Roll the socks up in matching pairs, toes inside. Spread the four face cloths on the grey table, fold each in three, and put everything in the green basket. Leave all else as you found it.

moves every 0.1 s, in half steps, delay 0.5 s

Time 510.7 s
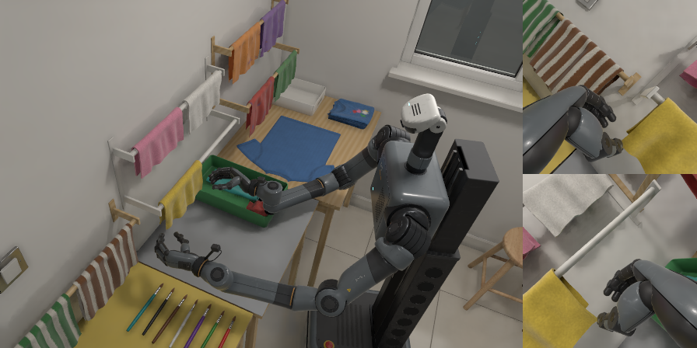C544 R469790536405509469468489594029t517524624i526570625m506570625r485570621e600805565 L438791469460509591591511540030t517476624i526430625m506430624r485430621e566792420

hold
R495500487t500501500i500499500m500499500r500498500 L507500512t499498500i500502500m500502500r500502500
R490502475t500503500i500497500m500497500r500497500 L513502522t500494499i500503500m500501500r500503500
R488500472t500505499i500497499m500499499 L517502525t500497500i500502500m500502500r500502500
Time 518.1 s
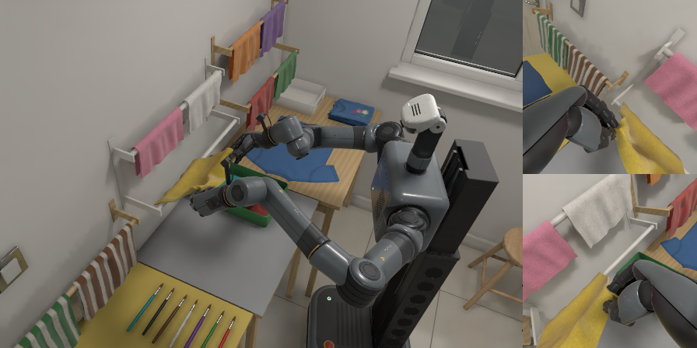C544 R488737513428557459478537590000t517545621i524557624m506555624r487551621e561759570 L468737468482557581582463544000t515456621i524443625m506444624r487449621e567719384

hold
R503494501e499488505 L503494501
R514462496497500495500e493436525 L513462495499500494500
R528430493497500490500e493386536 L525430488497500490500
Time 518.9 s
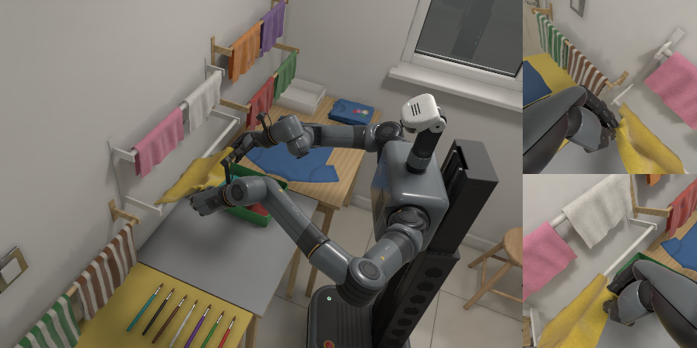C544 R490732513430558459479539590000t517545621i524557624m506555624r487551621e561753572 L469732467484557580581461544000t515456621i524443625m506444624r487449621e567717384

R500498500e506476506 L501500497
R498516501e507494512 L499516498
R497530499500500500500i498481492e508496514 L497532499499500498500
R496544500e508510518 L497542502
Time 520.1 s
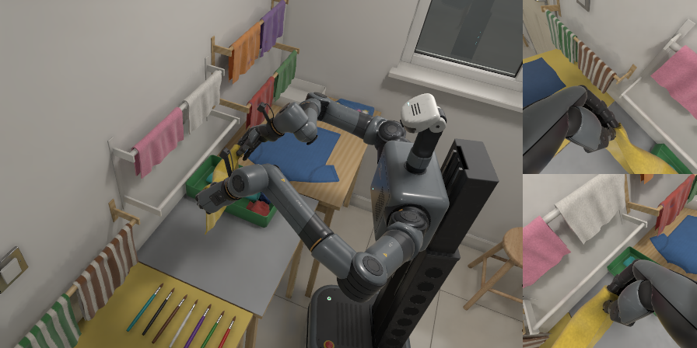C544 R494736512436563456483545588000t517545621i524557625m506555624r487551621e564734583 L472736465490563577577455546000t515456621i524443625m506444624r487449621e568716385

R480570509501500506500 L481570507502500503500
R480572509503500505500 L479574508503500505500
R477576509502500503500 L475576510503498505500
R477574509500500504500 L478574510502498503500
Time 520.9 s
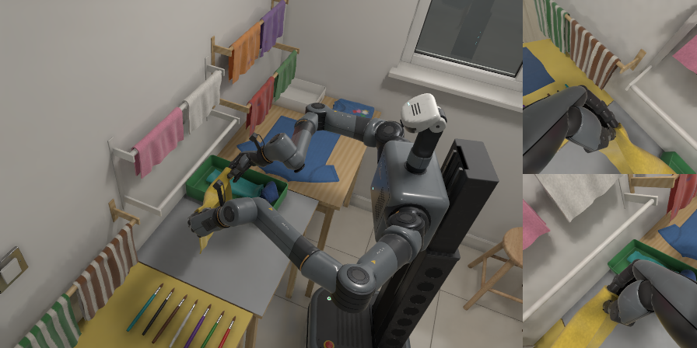C544 R485767515432560458480541589000t517545621i524557625m506555624r487551621e567749586 L464767468486560579579459545000t515456621i524443625m506444624r487449621e563728385

hold
hold
L498502501
R500500500 L499500498
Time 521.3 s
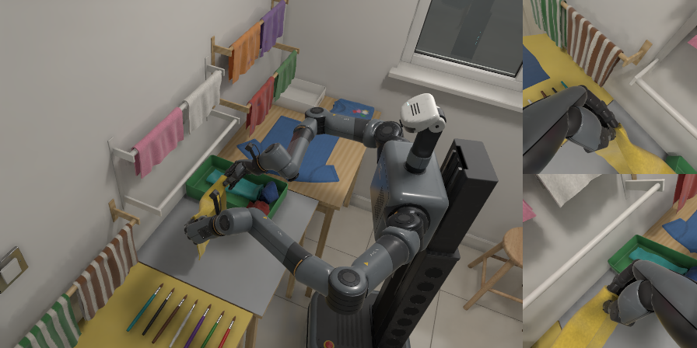C544 R484771515431559457480541589000t517545621i524557625m506555624r487551621e568752587 L462771469485559579580460545000t515456621i524443625m506444624r487449621e562731386

hold
R499500498
hold
hold
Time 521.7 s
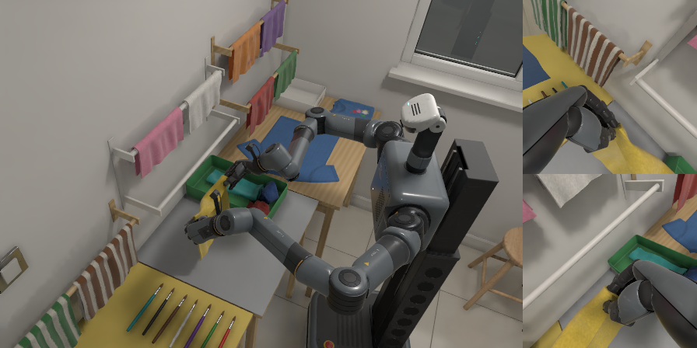C544 R484771515431559458480541589000t517545621i524557625m506555624r487551621e568752587 L462771469485559579580460545000t515456621i524443625m506444624r487449621e562731386

hold
hold
hold
hold
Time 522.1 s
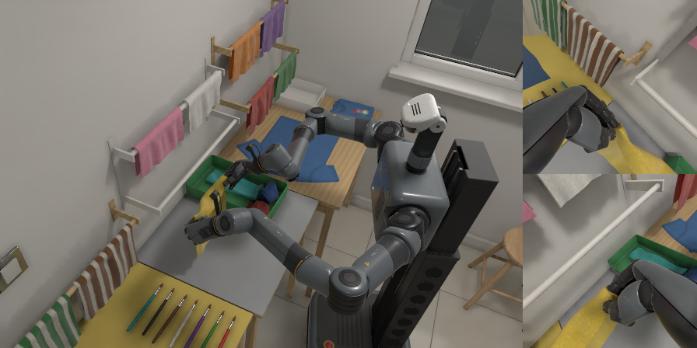C544 R483771515431559458480541589000t517545621i524557625m506555624r487551621e568752586 L462771468485559579580460545000t515456621i524443625m506444624r487449621e562731386

hold
hold
hold
hold
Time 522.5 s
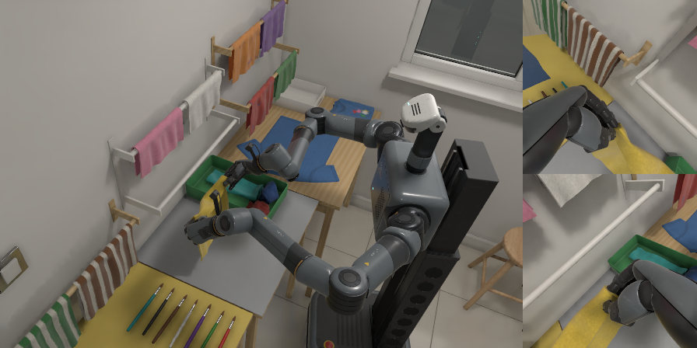C544 R483771515431559458480541589000t517545621i524557625m506555624r487551621e568752586 L462771468485559579580460545000t515456621i524443625m506444624r487449621e562731386

hold
hold
hold
hold
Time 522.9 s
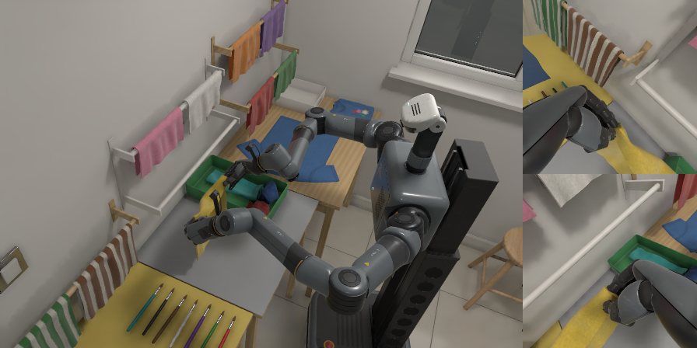C544 R483771515431559458480541589000t517545621i524557625m506555624r487551621e568752586 L462771468485559579580460545000t515456621i524443625m506444624r487449621e562731386

hold
hold
hold
hold
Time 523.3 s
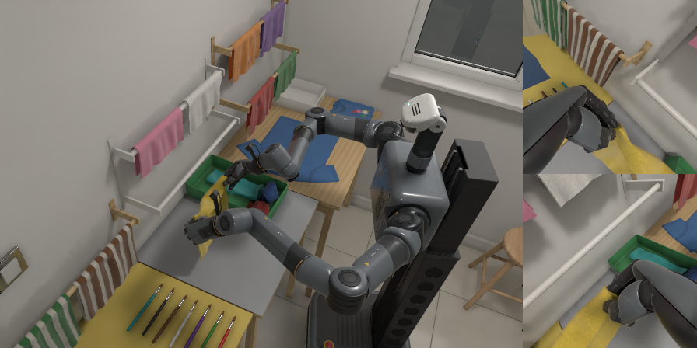C544 R483771515431559458480541589000t517545621i524557625m506555624r487551621e568752586 L462771468485559579580460545000t515456621i524443625m506444624r487449621e562731386

hold
hold
hold
hold
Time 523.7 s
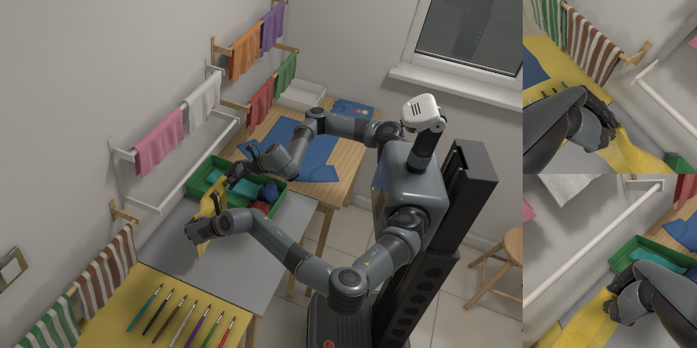C544 R483771515431559458480541589000t517545621i524557625m506555624r487551621e568752586 L462771468485559579580460545000t515456621i524443625m506444624r487449621e562731386

hold
hold
hold
hold
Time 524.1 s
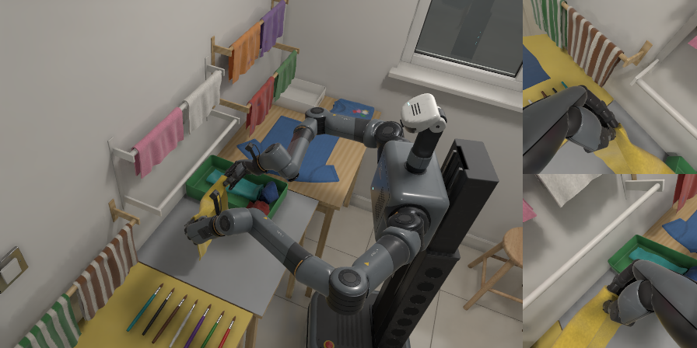C544 R483771515431559458480541589000t517545621i524557625m506555624r487551621e568752586 L462771468485559579580460545000t515456621i524443625m506444624r487449621e562731386

hold
R485534506e505548488 L485536506e486510512
R472568512e513586479 L469570511
R472580512e518586476 L468576509
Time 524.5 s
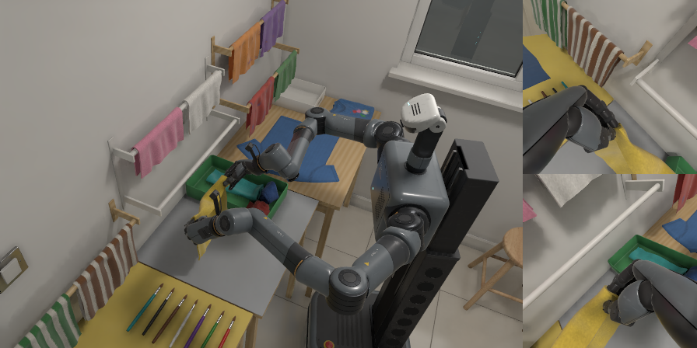C544 R483771515431559458480541589000t517545621i524557625m506555624r487551621e568752586 L462771468485559579580460545000t515456621i524443625m506444624r487449621e562731386

R481568507501500502500e519570477 L480566505
R494554501e519560477 L493554500
R503542498500500500500e518550480 L501540497
R517530493498500497500e518544483 L515528494498500497500
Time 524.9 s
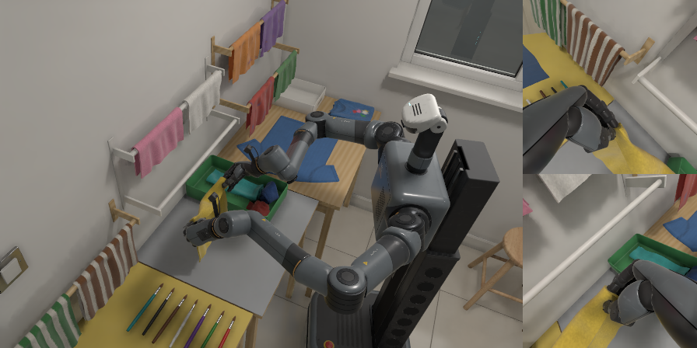C544 R479780517431559457480541589000t517545621i524557625m506555624r487551621e569762584 L458781470485559579580460545000t515456621i524443625m506444624r487449621e559734389

R530524487496500493500e518544480 L530524487497500490500
R542518480497502490500e523550473 L544518479496498489500
R553518476496502489500e528552468 L553518476494498490500
R553520476494500490500e526542478 L553520476494500490500
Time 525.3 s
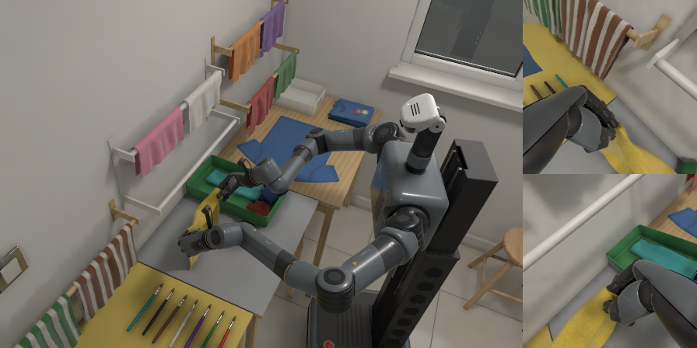C544 R478791517432559458480540589000t517545621i524557625m506555624r487551621e574775579 L456791470485559579580460545000t515456621i524443625m506444624r487449621e557739391

R547526477494500490500e519528489 L548526479496502489500
R542530480496500489500 L543530482496502489500
R542534480496500489500 L541534483496500489500
R544536479496500489500 L542536480496500489500
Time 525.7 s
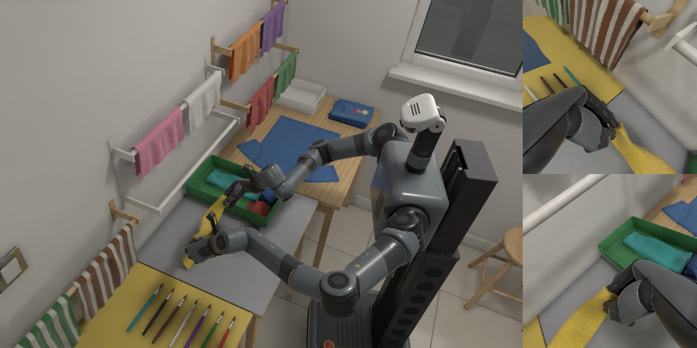C544 R488797513436563456484545588000t517545621i524557625m506555624r487551621e579786574 L467797465490563577576455547000t515456621i524443625m506444624r487449621e561738387

R546536480496500489500 L546538480494502490500
R548538479495500487500 L548538479493502488500
R548542479494500485500e535534477 L548542479494500485500
R547546477494500485500e539536475 L547546477494500485500
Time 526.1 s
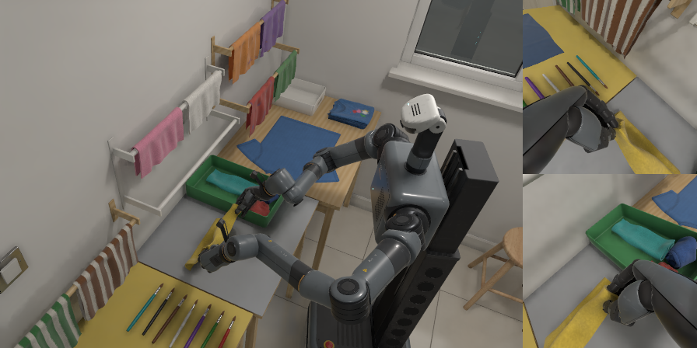C544 R498804508441566453488550586000t517545621i524557625m506555624r487551621e583791572 L476804461495566575572450548000t515456621i524443625m506444624r487449621e565737382

R547548477495500487500 L548546479494500485500
R548544479495500487500 L548546479494500485500
R545542481494500485500e542530473 L545542481495500487500
R540538481495500487500e541528471 L540538481495500487500
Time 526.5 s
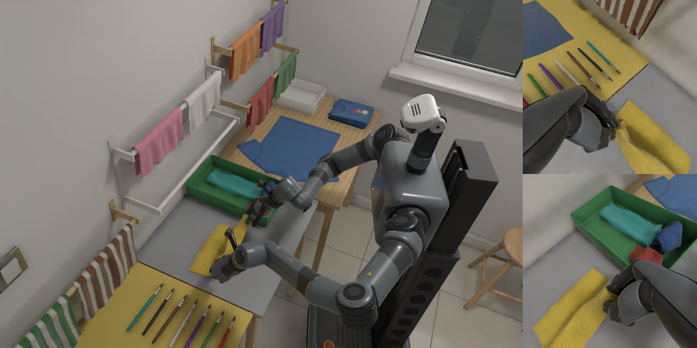C544 R509813504448570450493554584000t517545621i524557625m506555624r487551621e589798569 L487813456502570572567446551000t515456621i524444625m506444624r487449621e569737379

R538536482496500489500 L537534483495500487500
R535532484496500489500 L533532485494502490500
R533530485493500488500 L531530486494502490500
R530526487493500488500 L530526487495500487500
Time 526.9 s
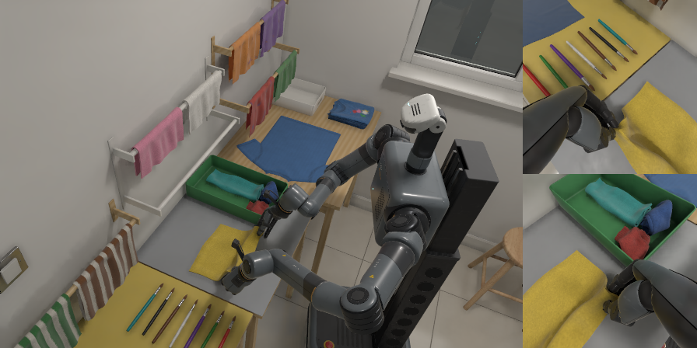C544 R519823499456572447499559581000t517545621i524557625m506555624r487551621e598804564 L498823452509572569561442553000t514456621i524444625m506444624r487449621e572738377

R525522490496500489500 L526520489496500489500
R520516491498500492500 L520516491496500493500
R517512493499500494500 L516514491497500495500
R513508495498500497500 L513508495497500495500
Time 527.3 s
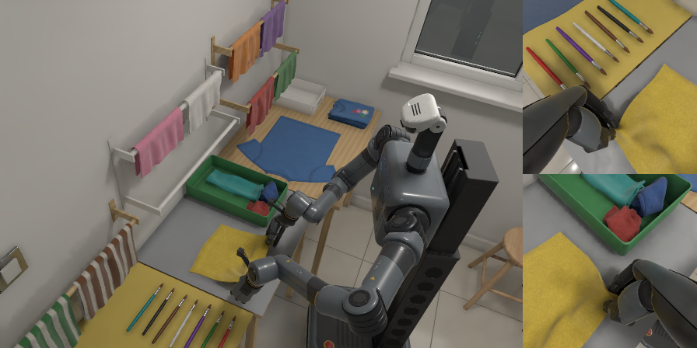C544 R526829496461574444503561579000t517545621i524557625m506555623r487551621e604807562 L504829449515574566557439555000t514456621i524444625m506444624r487449621e573739376

R511506496498500497500 L511506496
L506502499499500498500
R502500499 L502500499
hold
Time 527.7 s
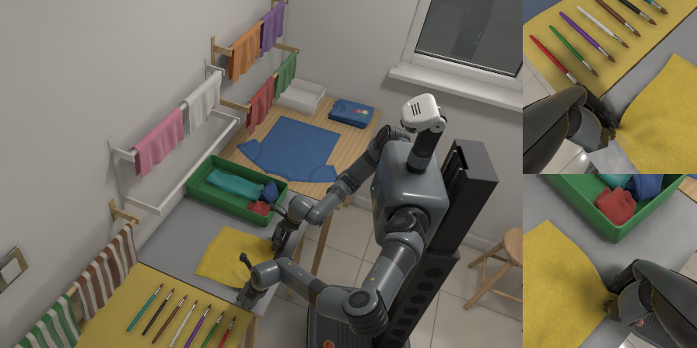C544 R531833494466575443507563577000t517545621i524557625m506555623r487551621e607808560 L510834446520574564553437557000t514456621i524444625m506444624r487449621e574739376

hold
hold
hold
R502500499
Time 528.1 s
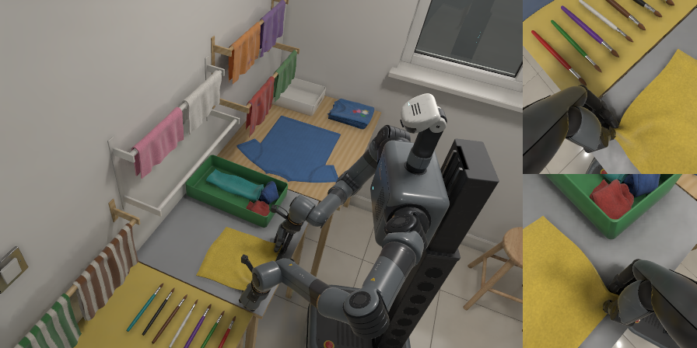C544 R532834493467575442508563577000t517545621i524557625m506555623r487551621e608809560 L511834446521575563552437557000t514456621i524444625m506444624r487449621e574739376

L503500501
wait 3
R500498504509496495500t503522489i499482492m500493497r500501500 L496500498490502503500t506478489i499517492m500508497
R501498509519492489500t502510496i499490496m500497499r500504500e465490495 L494500494478504506500t504490496i499509496m500503499r500496500e485498511
R499500510522490487500t500494501i500500499m500504500r499508500 L493500495474504508500t503505501i500500499m500498500r499493500
R496500509522490487500t500490503i500502500m500504501e456482496 L494500497474504508500t502510503i500497500m500497501r499493500
R498498508524490489500t500485503i501506500m500509501r499508500e427458526 L495500496474506508500t503514503i501494500m500494501r499492500
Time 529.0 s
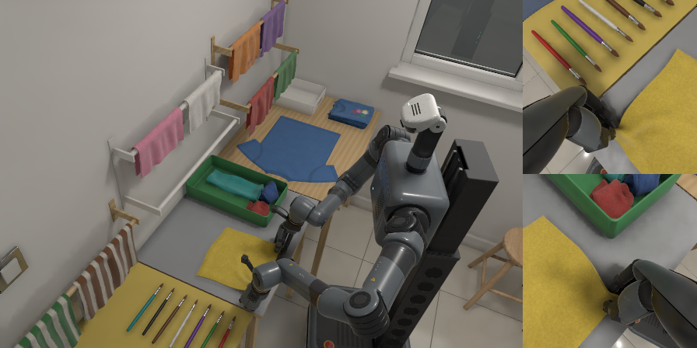C544 R532834493467575442508563577000t517545621i524557625m506555623r487551621e608809560 L511834446521575563552437557000t514456621i524444625m506444624r487449621e574739376

R499498510524490489500i500504500m500504501r500504500e404430549 L496500498477506509500m500497500r500496500
R496498514522492487500t500490500i501507500m500507500r499508500e407422542 L496498500476504507500t501507500i501495500m500495500r500495500
R496498514520492486500t500499500i500501500m500501500r500502500e422426525 L495498499476504507500t500501500i500498500m500499500r500498500
R497496511520490486500t500496500i501506500m500506500r499507500e433432511 L497498499478506506500t499502499i500497500m500497500r500496500
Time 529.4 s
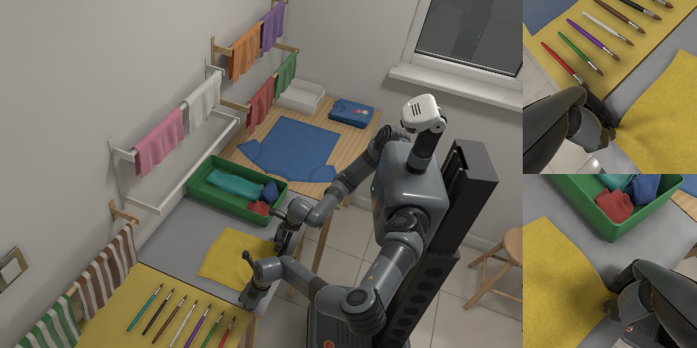C544 R532834495478585453507550586001t517540622i525558624m506558624r487557621e599806559 L510834444519586548557450566002t516460622i524443624m506442624r487443621e571739378

R499496510520490486500t500499500i500502500m500502500r500502500e441436502 L499498498478506506500t499502500m500498500r500497500
R497496506518490487500t500493500i501507500m500507500r499508500e449440492 L500496500478504506500t499503500i500497500m500496500r500496500
R496494505519490489500t500493500i501506500m500506500r499506500e455444487 L499494503480506505500
R500486500515484494500e463452489 L500490504485516506500t500503500i500497500m500497500r500497500
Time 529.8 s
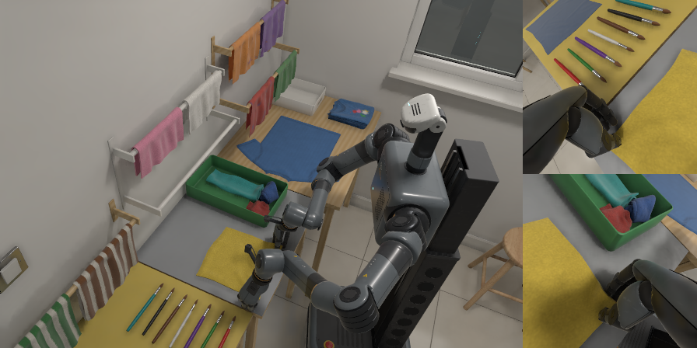C544 R532834497487593465505536593019t517528624i525564625m506564625r486564621e580791567 L509834443516593533561464571017t518470624i525437624m506437624r486438621e567741381

R503478498511478498500e475460496 L505482504491526508500
R507470496510474501500r500501500e478458499 L506472503493530508500i500498500m500498500r500498500
R506464494510472501500e477454500 L506468506495530507500t500502500i500498500m500498500r500498500
R503468494507472500500e480460498 L507472508495530507500t500502500r500498500
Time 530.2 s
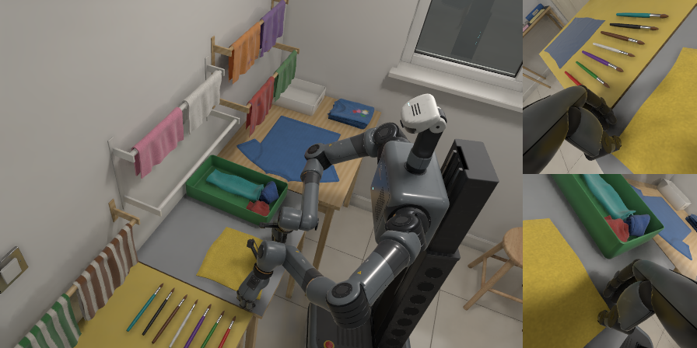C544 R532834500499598481500519598030t517523624i526570625m506570625r485571621e569778565 L508834442512598515566481573022t517473624i525434624m506433625r486434621e563742384

R503476494507472500500e485466497 L507478508495530507500i500498500
R501484495505470501500e485460497 L509488511496534505500m500499500
R500492493507470500500e483454494 L510494513496534505500t500501500r500499500
R499496494509470499500e486464492 L507498512494534506500
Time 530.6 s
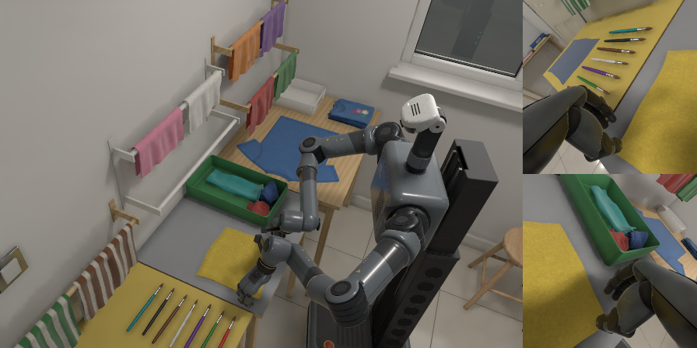C544 R533828499501599488484512598036t517520624i526573625m506573625r485573621e563768565 L509829443509599507579489560027t517475624i525432624m506431625r485431621e565739382

R498498492508468498500t500501500 L507500512492536507500
R498500492508468498500 L508500514492536507500
R496498493508470498500 L510498513495534507500t500501500m500499500
R496498493508470498500 L509498511495534507500
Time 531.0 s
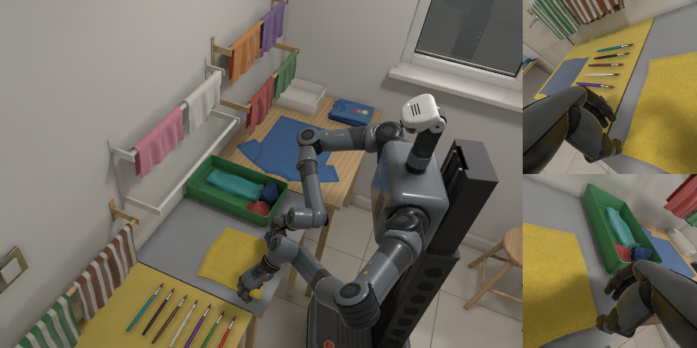C544 R534824499500600491459508591036t517520624i526573625m506573625r485573621e560759567 L510825444508600506592491537030t517476624i526430625m506430625r485430621e570736379

R497500495506472499500 L508500509495534507500
R497500495506472499500 L506500510497536506500
R499500494504470500500r500499500e497478502 L504500507499534505500i500499500r500499500
R499500494503468501500 L504500507499534503500
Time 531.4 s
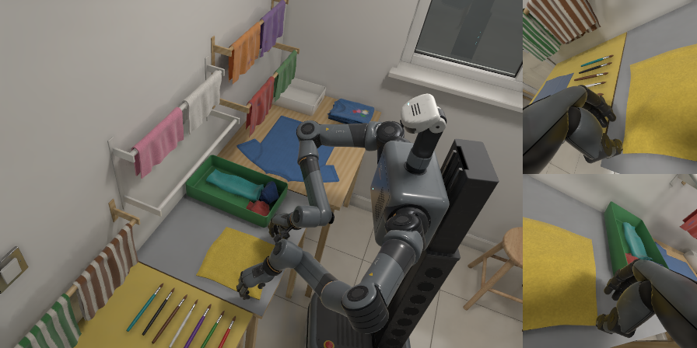C544 R534824497501600493440506580035t517521624i526573625m506573625r485573621e560755568 L511825445506600504599493515031t516477624i526430625m506430625r485429621e574734376

R497498495501468502500 L506498506499534503500t500501500
R499498494501470502500 L504498507500534504500
R499500494501470502500i500499500m500499500 L505500509502534503500i500499500m500499500
R496500493501468502500 L505500509501534502500
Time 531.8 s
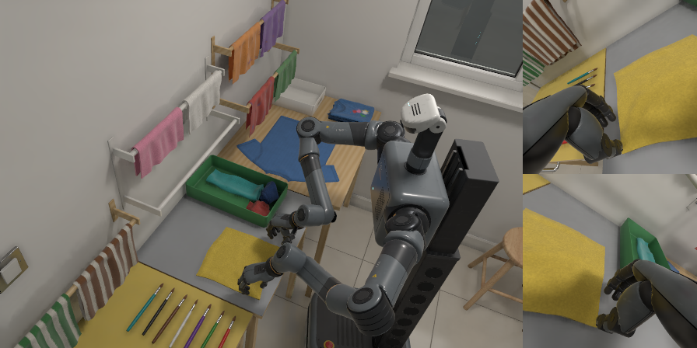C544 R534824496501600497421503561035t517521624i526573625m506573625r485573621e559751569 L512825448503600501599497485032t516477623i526429625m506429625r485429621e576733375

R498500492502470499500 L505498509501530502500
R500500496500482500500 L503498505501518502500
R500500500 L500500500
hold
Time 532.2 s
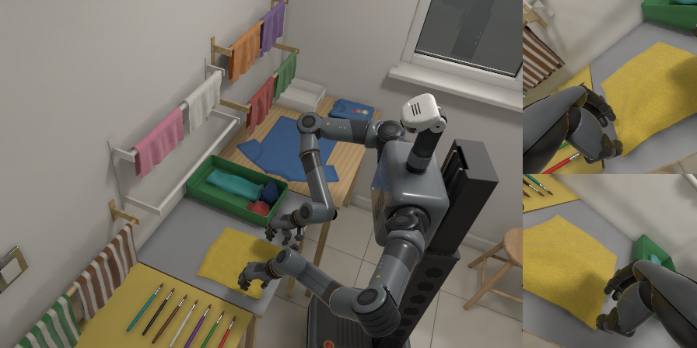C544 R533823495500600499410501543035t517521624i526573625m506573625r485572621e560748572 L513824449501600500593499463033t516478623i526429625m506429625r485428621e578732373

hold
R502520496501500502500i500501500m500501500r500501500e497508490 L509522495501500502500t500501500r500499500
R508540493502500503500t500499500e495520480 L515542489503500505500t500502500i500499500m500499500r500498500e505522497
R508544493501500506500e496524481 L513544490504500507500
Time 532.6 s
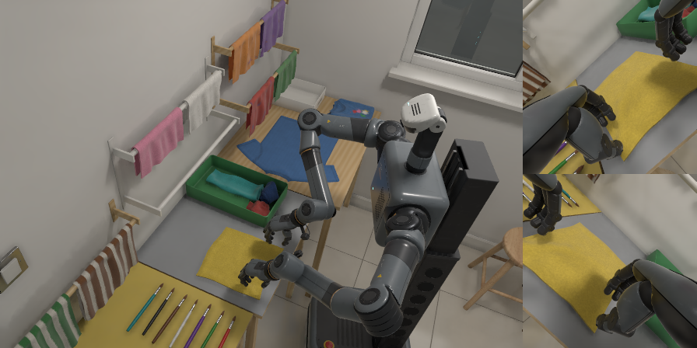C544 R533824494500600500404500527034t517521624i526572625m506572625r485572621e560746574 L514824450500600500584500446034t516478623i526428625m506428625r485428621e579731373

R504538495501500506500i500501500m500501500 L510538494504500507500r500499500
R503530498 L508530498
R501522502 L503524498
R501518502 L500518500
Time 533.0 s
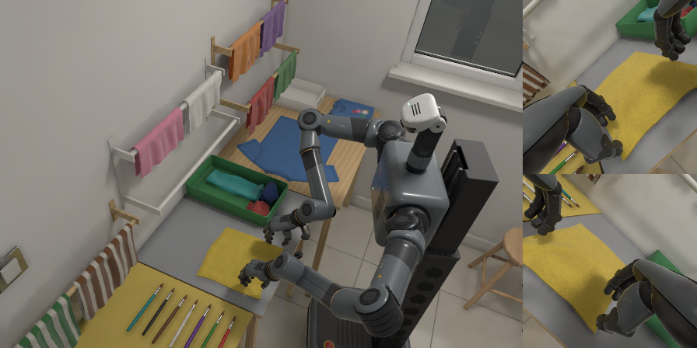C544 R533828493499600500404499527035t517521624i526572625m506573625r485573621e560748572 L515829449498600501585502447035t516479623i526428625m506428625r485427621e579734373

R500512500t500502500i500498500m500498500r500498500 L498512501t501498500i500502500m500502500r500502500
R500506500t500505499r501494500 Lt501495500r501506500
R498502501501500502500t500503500m500498500r500498500 L500504500503500501500t501489498i500505499m500503499
Rt500504499i500498500r500496500 L498504501t502479495i499510498m500506498r500505500
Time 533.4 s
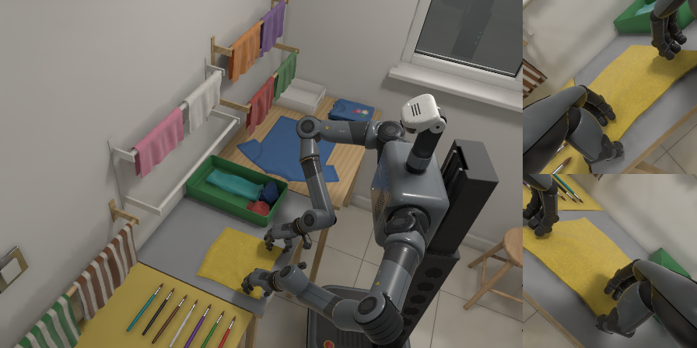C544 R534835493496600501404496527036t517520624i526573625m506573625r485573621e559752569 L516836448495600503584506447036t516480623i526427625m506427625r485426621e580739372

R496502500501500502500t501513497i499493499m500496499r500497500 L497504502501500502500t502478494i499512497m500507498r500503500
R494500501t502525493i499486497m500493498 L495502503t503476491i499515496m500508498r500503500
R494500501499500503500t503531489i499482495m500491497r500497500 L495500503501500502500t502481492i499513496m500508498r500504500
R492500502i499485495m500491497r500497500 L495500503t501487495i499510497m500507499r500504500
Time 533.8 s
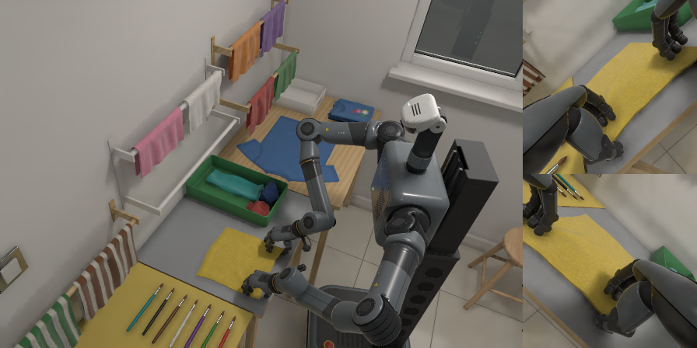C544 R534836493495600501404495527031t517524623i526572625m506572625r485569621e560753569 L516837449495600503584506447031t517477623i526429624m506429624r485431621e580740372

R495500503t502515493i499489496m500492498r500495500 L495500503501500502500t502487495i499511497m500506499r500504500
R495500503501500502500t502515493m500493499 L495500503t502487494i499512496m500506499r500504500
R494500501t502516493i499488496m500493499r500496500 L495500503501500502500t502486494i499513496m500506499r500504500
Rt502517492i499487495m500493498r500497500 Lr500504500
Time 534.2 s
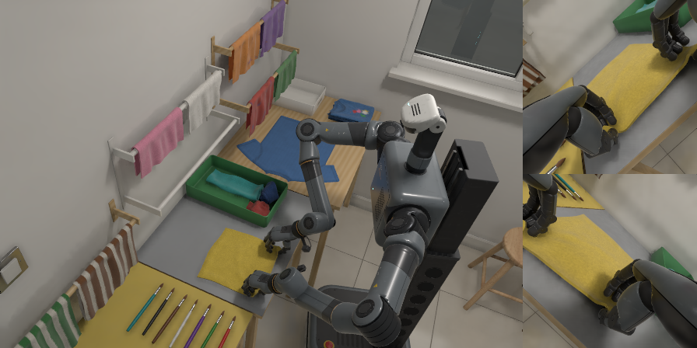C544 R533836493494600502404494527008t518539620i525562623m506567623r486567621e560754569 L515838449494600504584508447002t519456618i525440622m506436622r486434621e580741372

R497500502i499486496m500492498r500497500 L498502501t502485494i499514496m500506499r500503500
Rt502518492i499485495 L497502502i499514495m500507498r500503500
R497500502499500498500t502518491m500492498r500498500 Lt503483492i499515494
Rt502520490i499484494m500492497r500498500 L498502501t503482491i499516494m500508497r500503500
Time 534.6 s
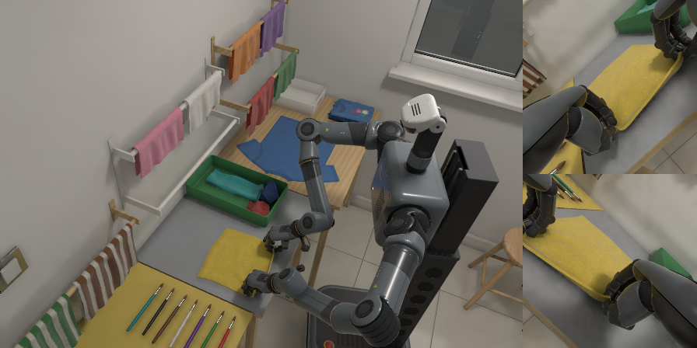C544 R532836493493600502404493527001t519544619i525560623m506562623r486562621e560753569 L514837450492600505584509447000t518455618i525440623m506440622r486439621e579742373

R496500500m500491497r500498500 L497502502
Rr500498500 Lt503481491
Rt502521490i499484494 Lt504480490i499516493m500508496r500501500
Lt504479490m500509497r500501500
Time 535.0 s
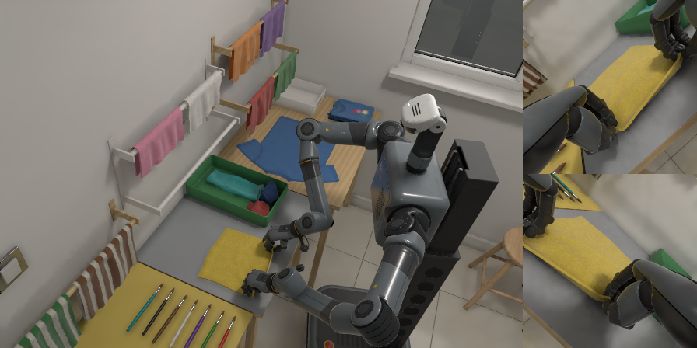C544 R531836494493600502404493527000t518544620i525560624m506561623r486558621e560753569 L514837450492600505584510447000t517455619i525442623m506442623r487443621e579742373

Ri499483494m500491497r500499500 Li499516493
Rt503522489i499483493 Li499517493r500501500
Ri499482493r500498500 Lt504479489r500502500
R498502501m500490496 L498502501m500510496
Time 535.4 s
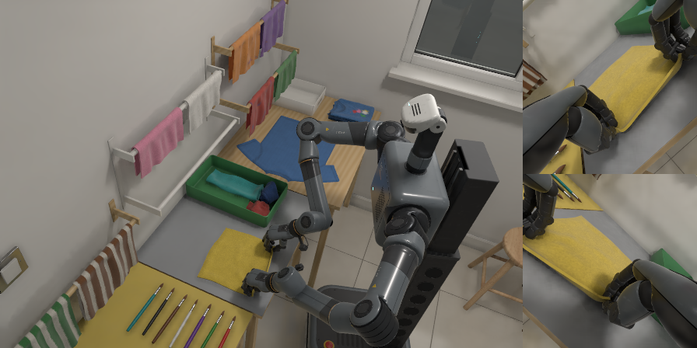C544 R530836494493600502404493527000t518544620i525559624m506560624r487556621e560753569 L513837450492600505584510447000t517454620i524443624m506442624r487446621e579743373

Lt504478489i499517493
R497496502500500496500t503523488 L497496502498500497500
R493484504497500490500e500482507 L490486503495500491500i499517493
R489476504496500489500e500474512 L485478506493500488500t504477488i499518492m500510495r500501500
R489474504497502488500t503524488i499482492 L487474510490500487500m500510495
R489474504497500488500 L489472509489500485500t504481490
R490472506496500489500m500490496r500499500 L488472507492500486500
R492478502497500490500 L491480505494500490500
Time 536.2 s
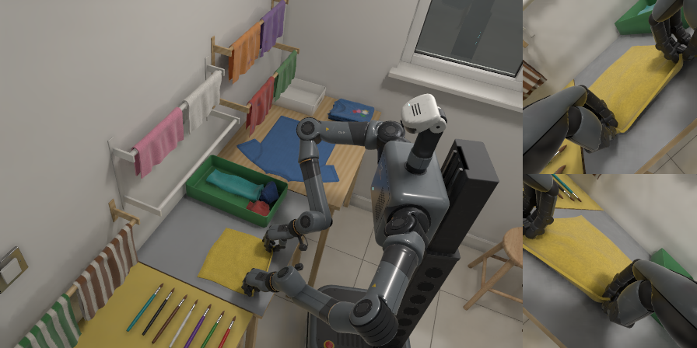C544 R530835494496600501404496527000t518544621i525559624m506559624r487554621e560751570 L513836451494600504584507447000t517455620i524443624m506443625r487448621e577740374

R497490502499500494500 L497492502
R500498500 L498498501497500499500
Lr500501500
hold
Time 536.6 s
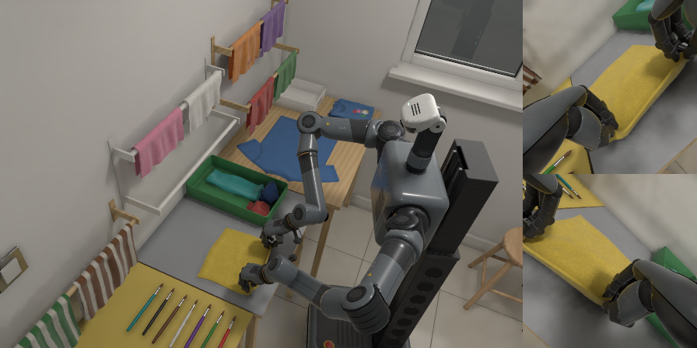C544 R527829495506600498404506527000t518544621i525559624m506559624r487554621e560747574 L510830452505600497584494447000t516451619i524446623m506443624r487449621e571732378

hold
hold
hold
hold
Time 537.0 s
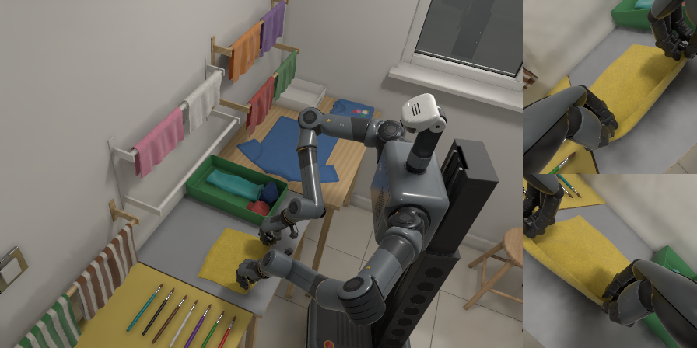C544 R527828495509600498404509527000t518544621i525559624m506559624r487553621e560746574 L509829453507600495584491447000t516451619i524446623m506443624r487449621e569730380

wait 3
R490490503498500492500 L491490505496500493500
R483480507495500484500 L480480509492500486500
R478480510493500481500 L475478512488500484500
R478484510493500481500 L478484513487500482500
R476488511493500481500 L476488511488500484500
R478492510494500482500e499486503 L475492510488500484500e464478546
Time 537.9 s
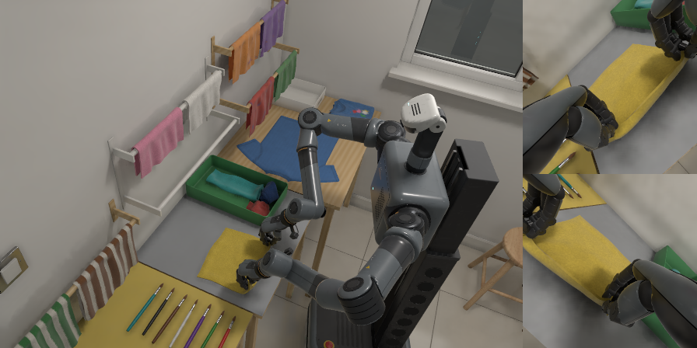C544 R526826495512599496405513527000t518544621i525559624m506559624r487553621e560745575 L508828453511599493584487447000t516451619i524446623m506443624r487449621e568729381

R476498511496500481500 L475498510488500484500e464486549
R475504512496500481500 L475504512491500484500e468496544
R474508511494500482500 L474508515491500484500e467504547
R474512511494500482500 L475510512489500485500
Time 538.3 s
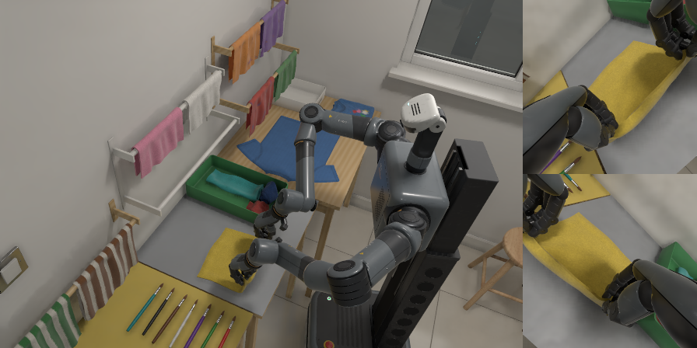C544 R522823497527596492408528526000t518544621i525558624m506559624r487553621e561742577 L503825455524596485581472449000t516451619i524446623m506443624r487449621e560723389

R475514510495500484500t503525487 L476512511489500485500
R478514510495502484500 L476514511490500487500
R480514509496502486500 L478516510491500489500
R482514508496500489500m500490496 L483516510493500488500
